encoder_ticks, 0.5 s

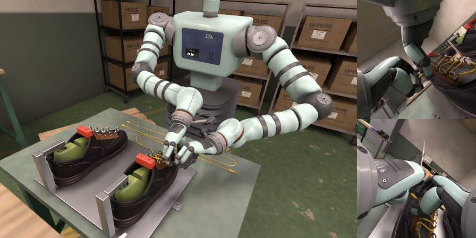R joints 69 -1 -61 68 23 -86 111, 568 162 106, 34 17 -93, 94 -5 33, 6, tips 15 26 90, 15 53 92, 5 37 62. L joints 38 58 -54 105 -31 -34 119, 575 179 108, 64 -34 -69, -68 17 -71, 0, tips 15 -32 90, 16 -43 91, 5 -38 52. Torso joints 242. Base. Camera 927 361 491, -76 -41 -50, -50 86 6
2827,2032,1356,2816,2315,1066,3313,6,15,26,90,15,53,92,5,37,62,2476,2706,1429,3245,1700,1662,3396,0,15,-32,90,16,-43,91,5,-38,52,242,0,0,2048

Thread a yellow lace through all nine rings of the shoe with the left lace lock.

2828,2030,1355,2812,2313,1070,3313,0,15,32,90,16,43,92,5,37,63,2475,2706,1429,3245,1699,1663,3397,0,16,-37,87,17,-39,88,5,-38,52,242,0,0,2048
